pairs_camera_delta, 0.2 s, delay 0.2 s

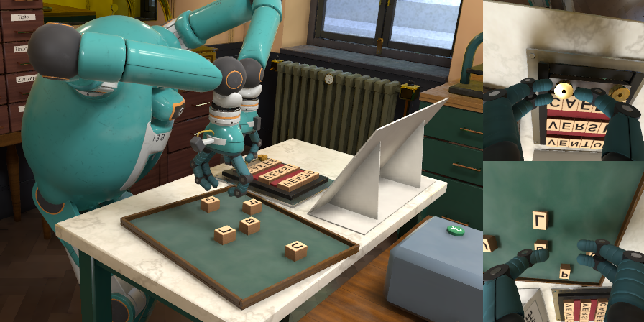R -41 63 1099, -6 94 34, -78 -26 57, 38, tips 0 -28 129, 12 26 131, -12 26 131. L 3 10 1394, -6 94 35, 58 -25 77, 29, tips 0 24 130, 12 -22 130, -12 -22 131. Base. Camera 523, 6 -94 -34

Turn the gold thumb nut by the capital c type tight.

R: position x=+0 y=+0 z=+0 thumb thumb_x=+0 thumb_y=+0 thumb_z=+0 index index_x=+0 index_y=+0 index_z=+0 middle middle_x=+0 middle_y=+0 middle_z=+0 | L: rotation rx=+0.1 ry=+0.3 rz=+0.1 grip=-18 thumb thumb_x=+0 thumb_y=-11 thumb_z=+0 index index_x=+0 index_y=+11 index_z=+1 middle middle_x=+0 middle_y=+11 middle_z=+0 | base forward=+0 left=+0 turn_left=+0.0
